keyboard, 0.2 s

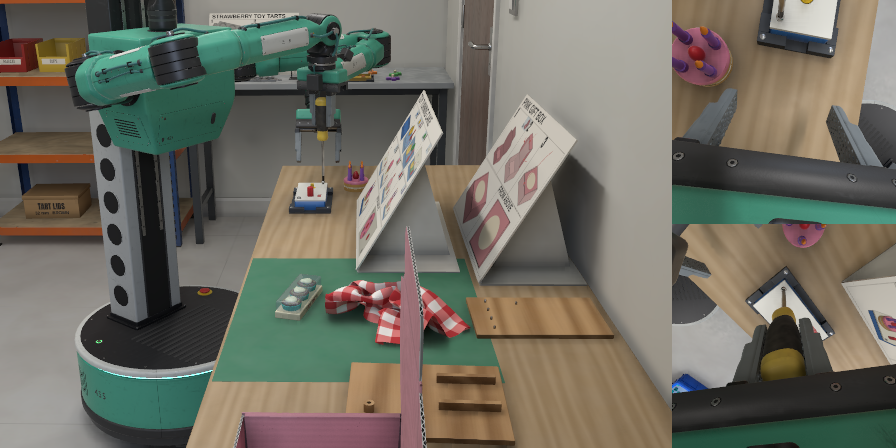R -35 398 1848, 0 100 0, 87 0 -49, 29. L -50 514 1947, -2 87 -50, -100 0 3, 86. Base. Camera 582, 0 34 94, 100 1 0

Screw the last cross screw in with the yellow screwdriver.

R> s1 e22 x28
